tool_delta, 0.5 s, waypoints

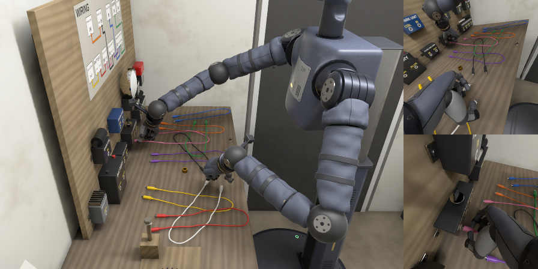R -263 744 1186, -46 86 -22, 4 27 96, 0, tips 17 36 106, 19 57 108, 6 46 63, -10 43 56, -22 42 50. L 80 733 935, 22 94 26, 76 0 -65, 15, tips 17 -25 107, 17 -68 108, 6 -43 74, -10 -40 66, -21 -39 59. Base. Camera 781, 1 51 86, 100 -1 0

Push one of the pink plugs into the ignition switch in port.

R505500502500500500499t501508496i502492496m500500501r500500500l500500500 L499500500t501500500i500499500m500500499l500500500 B500500500
